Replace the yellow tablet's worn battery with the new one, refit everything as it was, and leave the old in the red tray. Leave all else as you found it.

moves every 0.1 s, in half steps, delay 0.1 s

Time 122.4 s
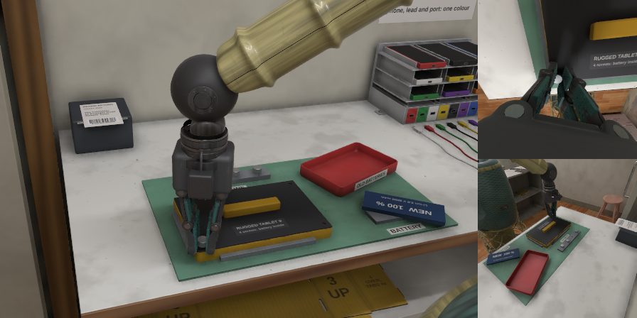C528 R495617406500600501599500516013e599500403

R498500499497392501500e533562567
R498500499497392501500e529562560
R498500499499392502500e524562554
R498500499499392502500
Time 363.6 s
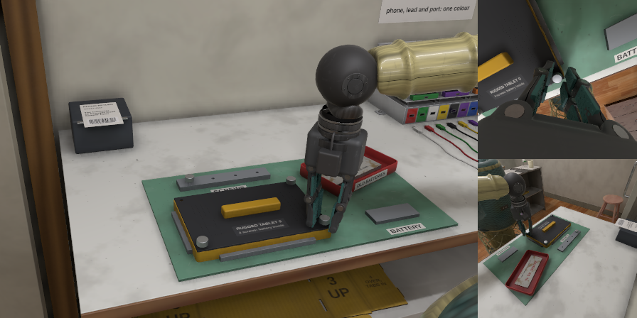C528 R543617423500600500598500479024e663549426

R500500500500396500500
R501498498500398500500e501524509
R499500497500398500500e503530511
R500502500500396500500
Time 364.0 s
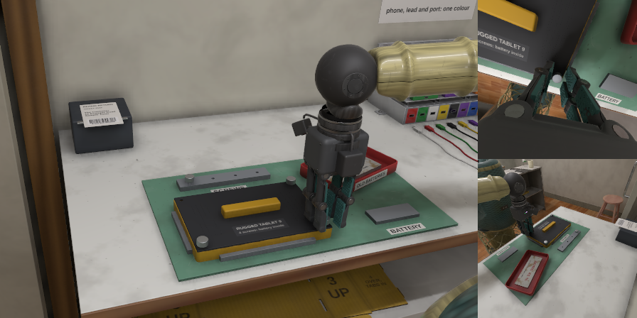C528 R543617422500600500583500555024e663555428

R500500500500396500500e499524508
R498498499500396500500
R500500500500396500500e504526508
R500500500499398502500
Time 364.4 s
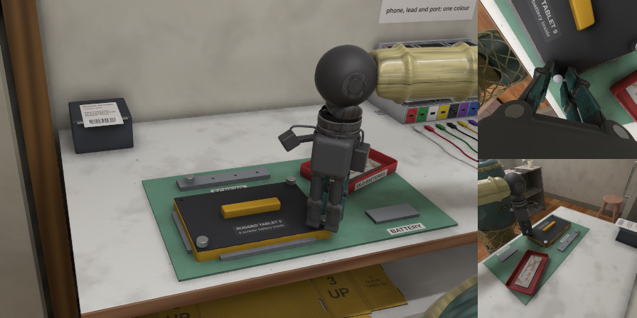C528 R543617423500600500518500598024e663560430

R498500499499398502500e500524506
R498500499502396501500e498524508
R498500499502396501500
R500500500500396500500e498520506
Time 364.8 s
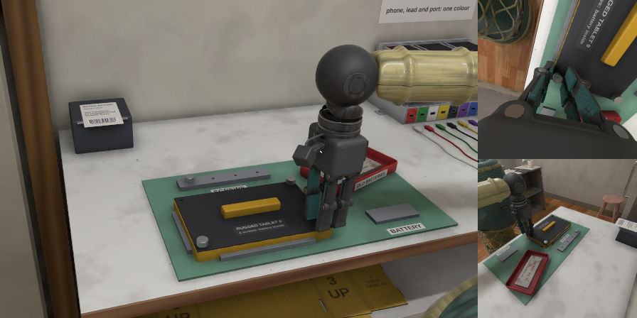C528 R543617423500600500443500582024e663564431

R501500498500396500500e496526507
R500502500500398500500
R498500499500402500500e494520506
R498498499500402500500
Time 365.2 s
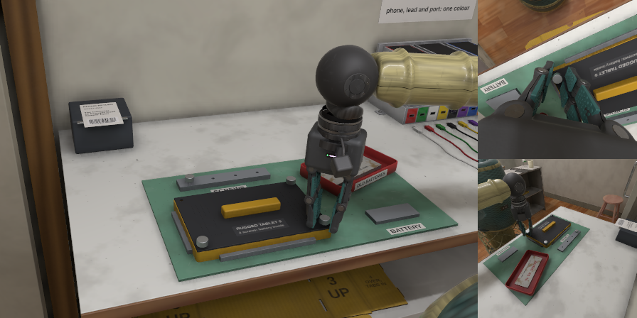C528 R543617423500600500401500517024e662569433

R500500500500402500500e496520505
R500500500502402501500
R500500500500400500500e501520504
R501500498500400500500
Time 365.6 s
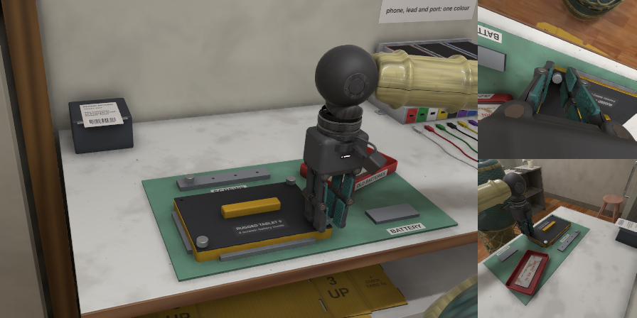C528 R543617423500600500417500445024e662573434

R498500499500402500500e496520505
R498498499500412500484
R500502500500448500500
R500500500500492500500e502504501
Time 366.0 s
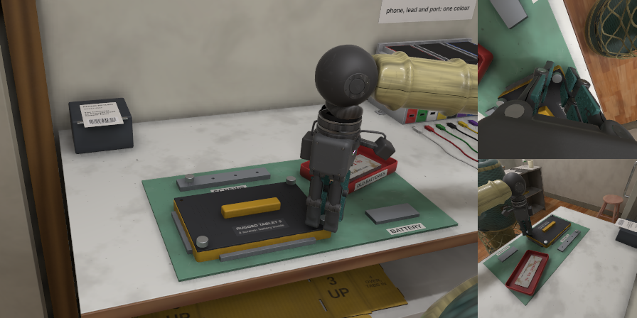C528 R543617423500600500470500405019e661576434

R501498498500544500500e498498499
R498498499500582500500
R500498500500596500500e506482496
R500498500500600500500
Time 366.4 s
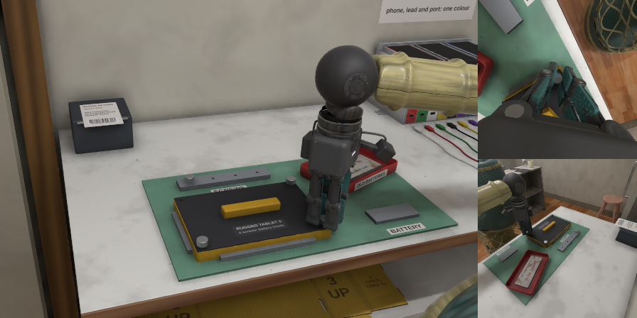C528 R543618423500600500436500424013e662574434

R500498500500600500500e501484496
R500498500500598500500
R499498497500598500500e501482496
R499498497500600500500
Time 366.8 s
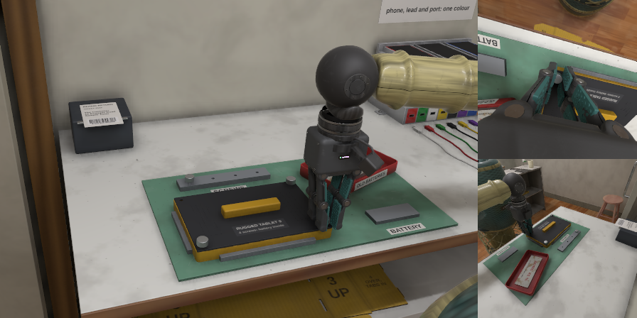C528 R543618423500600500401500489013e662570433

R500498500500600500500e502480494
R500498500498598499500
R500498500498598499500e499482496
R500498500501598498500
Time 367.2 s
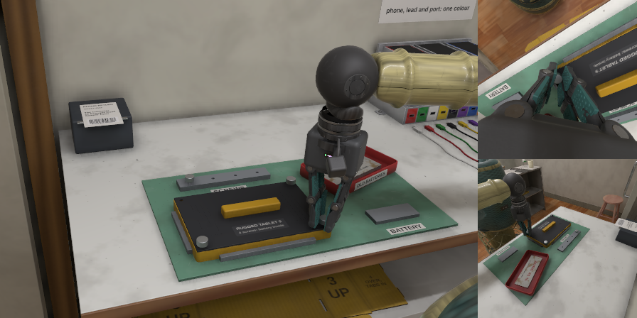C528 R543618423500600500421500561013e663566432

R500498500501600498500e499480496
R500498500500602500500
R500498500500602500500e500480494
R500498500500602500500
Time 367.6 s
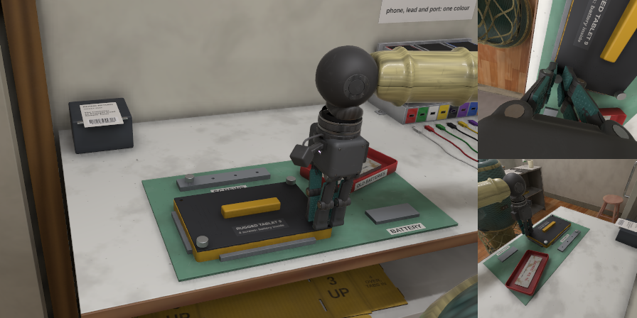C528 R543618423500600500486500599013e663561430

R500498500498604499500e500478494
R500498500498604499500e500480494
R500498500500604500500e499474491
R500498500501604498500e498476493
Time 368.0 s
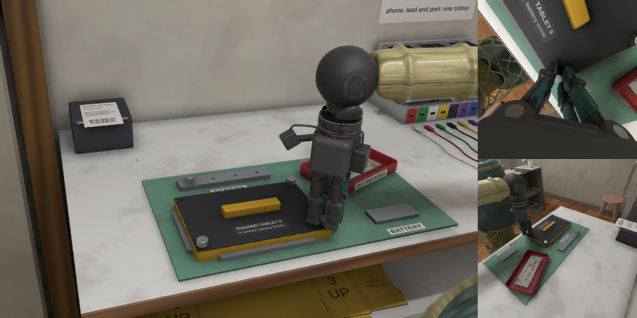C528 R543618423500600500560500580013e663556429

R500498500501604498500
R500498500500604500500e499474491
R500498500500606500500
R500500500500606500500e497474491
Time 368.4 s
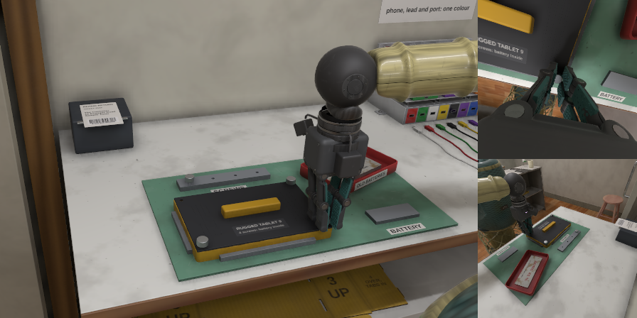C528 R543618423500600500599500513013e663550427

R500500500500606500500e497478491
R500500500500604500500e497474489
R500500500500606500500e495472488
R500500500501592498500
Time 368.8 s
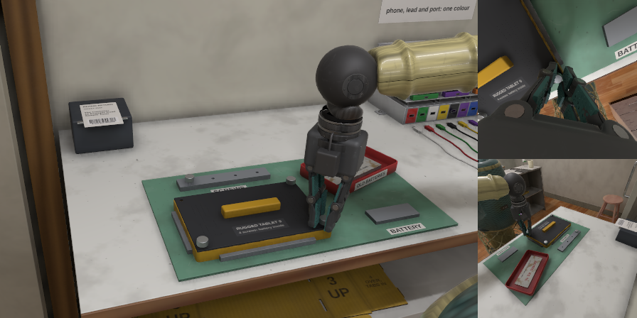C528 R543617423500600500579500438014e662544424

R500500500500552500500
R500500500500518500500
hold
hold
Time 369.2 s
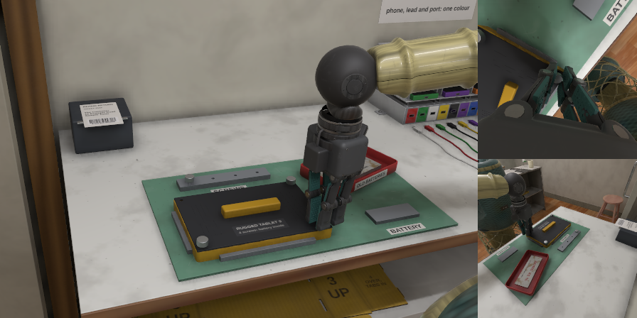C528 R543617423500600500554500416013e662542423

R500500500500522500500e500500500
R500500500500542500500
R500500500500532500500
hold
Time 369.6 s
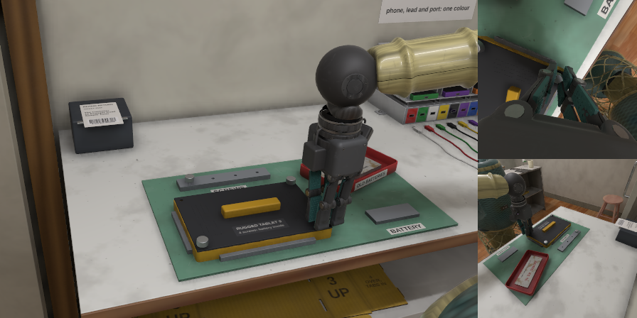C528 R543617423500600500537500407013e662540423

hold
hold
hold
R500500500500502500511
hold
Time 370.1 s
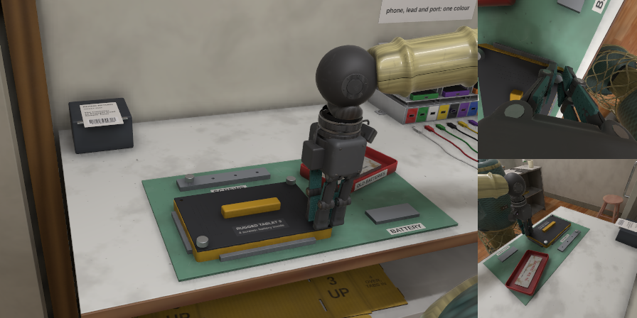C528 R543617423500600500535500406014e662540423

hold
hold
hold
hold
R499486497
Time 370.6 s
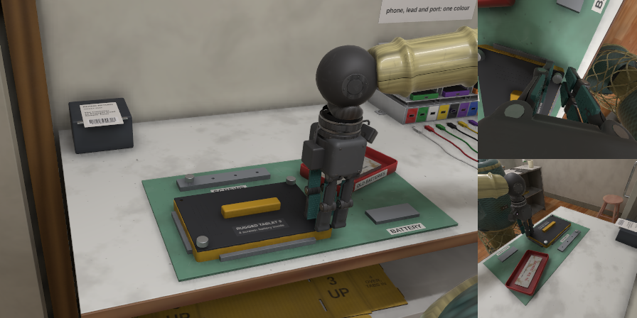C528 R543617423500600500535500406024e662540423

R496470501501498498506e496492499
R474468515501492498500e475492507
R446476531500488500500e451492516
R426486541500486500500e429494523
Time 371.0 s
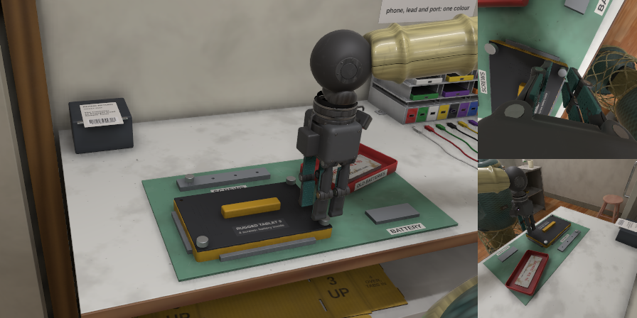C528 R538611426500600500539500408030e656538424

R418494547500486500500e420498527
R414498550500486500500e415504527
R412502551500486500500e414506525
R412502551501486503500e414506520
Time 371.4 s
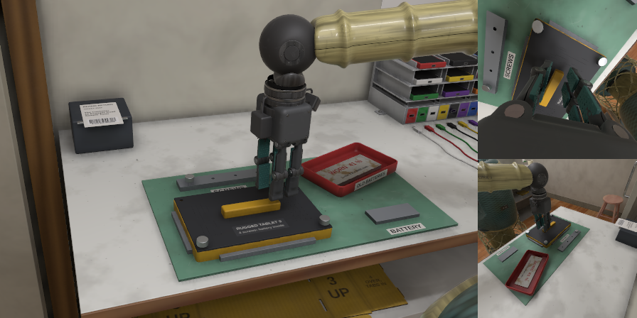C528 R519611437501600499549499413030e637539430

R412500549501488503500e417510517
R414498550502488501500e415512515
R414502550502486501500e414514512
R419504547502486501500e421516510
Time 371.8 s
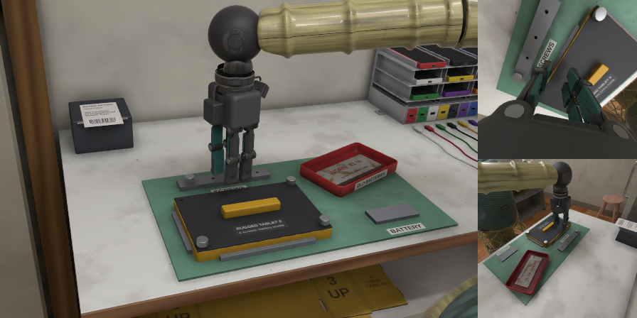C528 R500611448501600499558499418030e618541433

R428506542501486503500e428518508
R443514534501486503500e443518507
R458522524504488501500e458520505
R477522513504490501500
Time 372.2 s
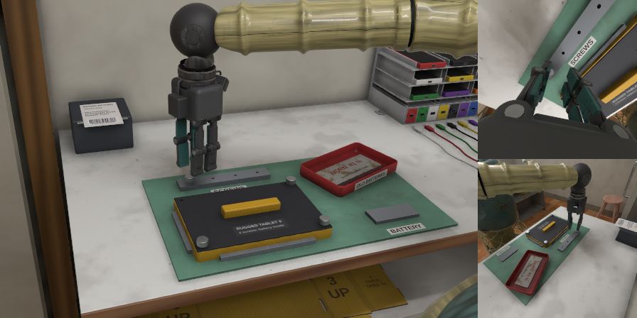C528 R487614456501600499566499425030e604546435

R490518505
hold
hold
R500500500
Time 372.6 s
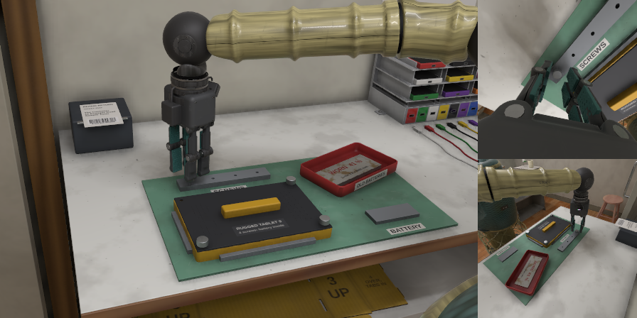C528 R486616457500600500567500426030e603547435

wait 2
R501512498500498500493
R501522498
R500520500
R500512500
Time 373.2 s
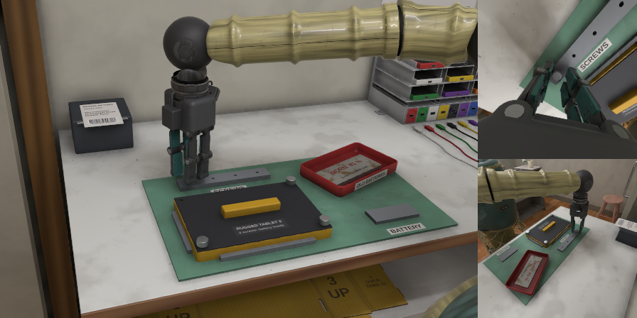C528 R486619457500600500568500427023e603548436

R498506499
hold
R500500500
R501498498500500500484
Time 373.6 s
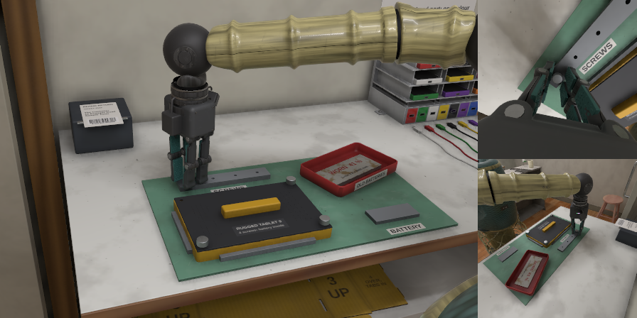C528 R486621457500600500568500427023e603548436

R500498500
hold
R500500500
hold
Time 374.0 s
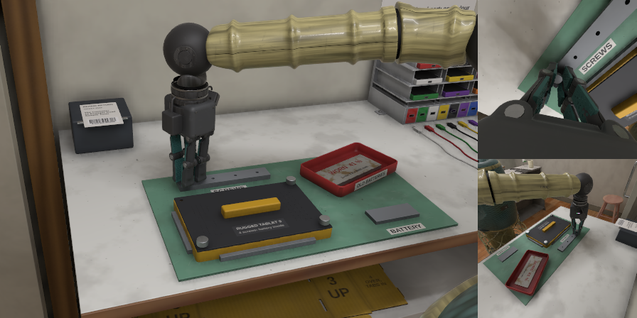C528 R486620457500600500568500427013e603548436

hold
R500486500500498500500e501504503
R499468496500494500500
R499454483500482500500
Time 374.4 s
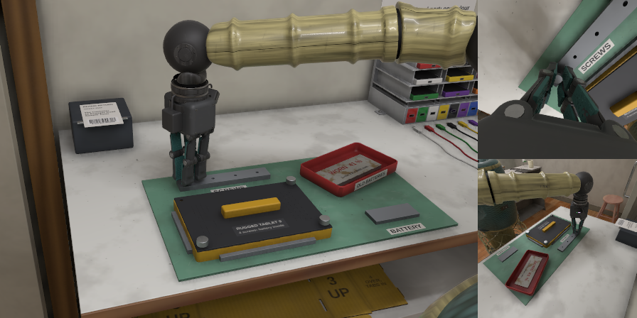C528 R486617457500600500570500428013e603548436

R497448463500468500500
R497462444500462500500e504486495
R497482432498462499500e503496499
R496498436498464499500
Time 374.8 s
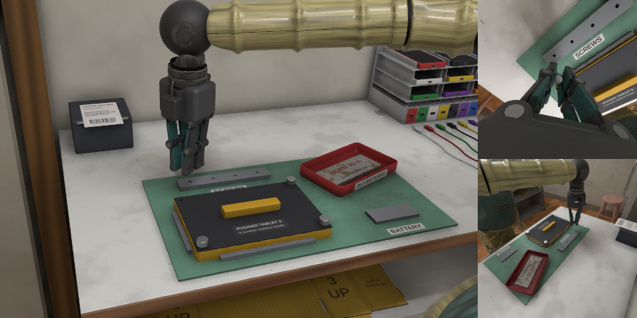C528 R485609445500600500586500449013e604544434

R496502446500466500500e499504502
R499506464500474500500
R500508481498484499500
R499504491
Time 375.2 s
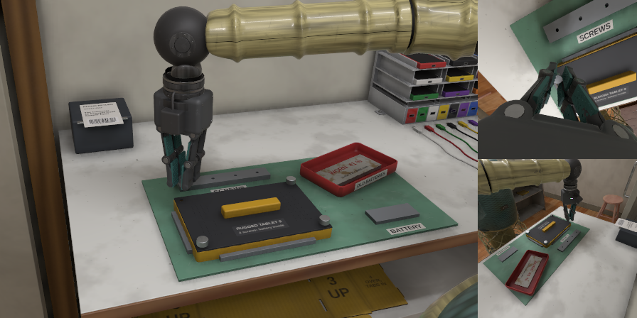C528 R485610437500600500594500467013e604545435

hold
hold
hold
hold
R498502499500456500500e500516506
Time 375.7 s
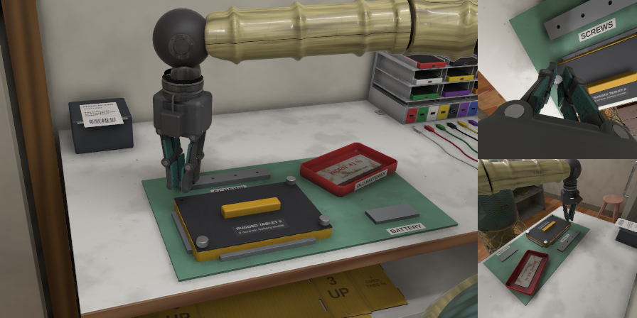C528 R485611437500600500595500468013e604545435

R498504499500412500500e501528511
R500504500500398500500e502534513
R500502500500396500500e500534513
R498504499502396501500e499530510
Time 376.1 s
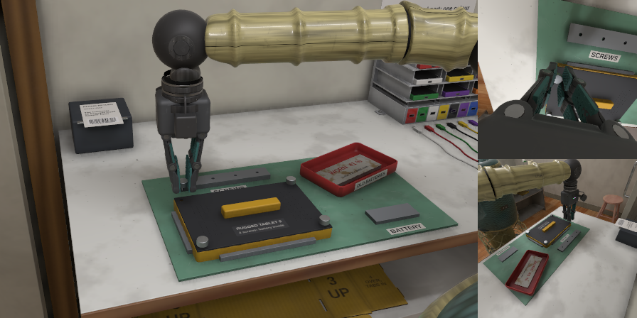C528 R485611437500600500592500539013e604552437

R498504499500398500500e499532510
R499502497500398500500
R500502500500396500500e499528508
R498502499500396500500e497534510
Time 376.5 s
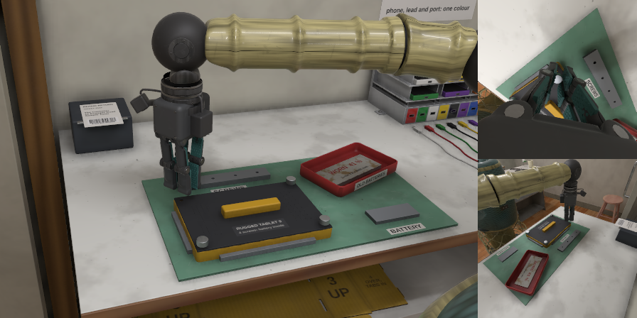C528 R484612437500600500536500593013e604558439

R498504499500398500500
R499504497500398500500e500524506
R499502497502396501500e502528507
R500504500500396500500e500526506
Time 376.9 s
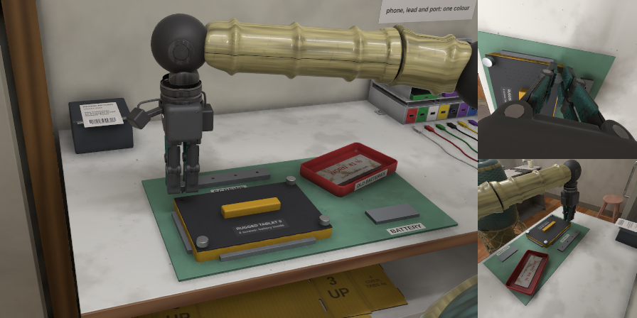C528 R484613436500600500459500591013e604564441

R500504500500396500500e498524506
R498502499500398500500e501522504
R498504499500398500500e499520504
R498502499500398500500e499520504
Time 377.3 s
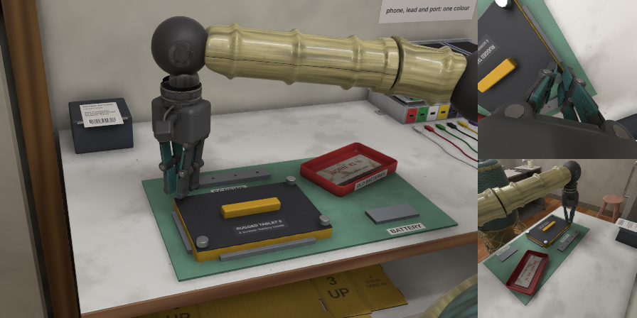C528 R484614437500600500406500535013e603569442

R499500497500400500500e499520504
R501504498500402500500e499522504
R500504500500402500500
R500502500500402500500e499512502
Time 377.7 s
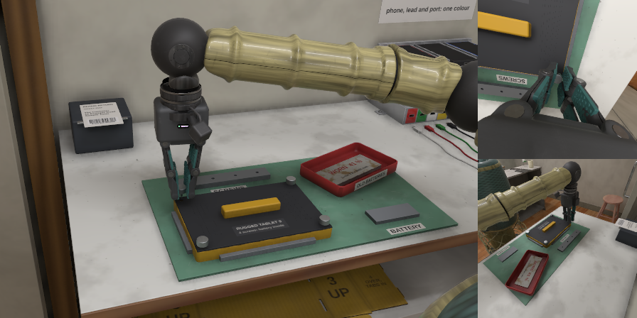C528 R484614437500600500408500461013e603573442

R498502499500402500500e497522503
R498504499500402500500
R498502499500402500500e497512501
R499502497500428500500
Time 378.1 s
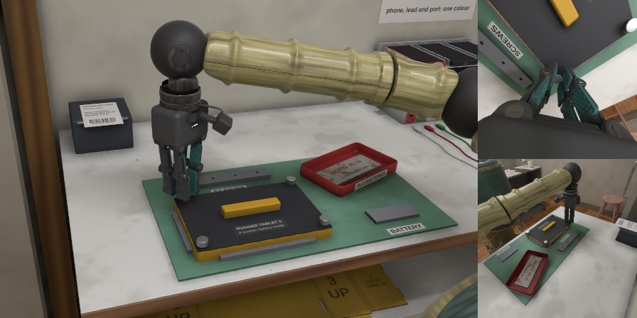C528 R484615436500600500460500408013e602576443

R500510500500468500500
R500512500
R500510500e499514502
R500508500e499514502
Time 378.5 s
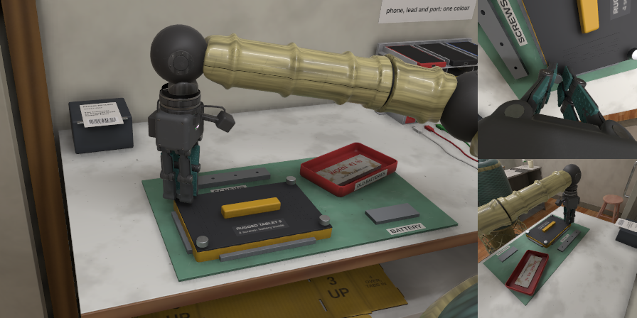C528 R484617436500600500473500404013e602578443

R500504500500500500500e502504501
hold
hold
R500502500500542500500e504494499
R500502500500584500500e503490499
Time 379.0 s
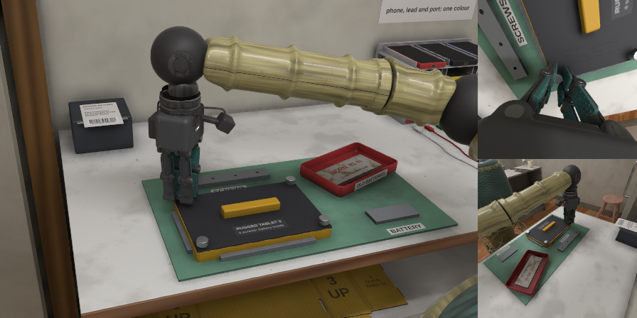C528 R484617436500600500469500405013e602578443

R500502500500598500500e503488499
R500502500500600500500e503488499
R500502500500600500500e503488499
R500502500500600500500e501486498
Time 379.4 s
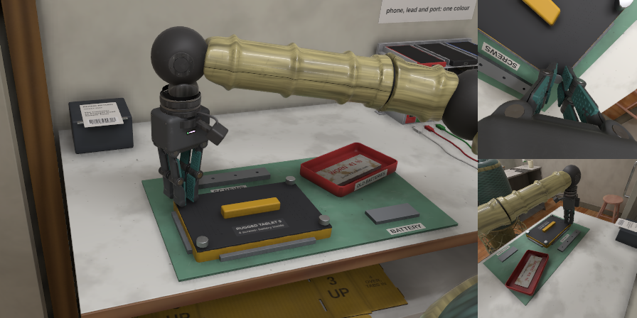C528 R484617436500600500413500451013e602575443

R500502500500600500500e501486498
R500504500500600500500
R500504500500600500500e503482497
R500504500500600500500e501490498
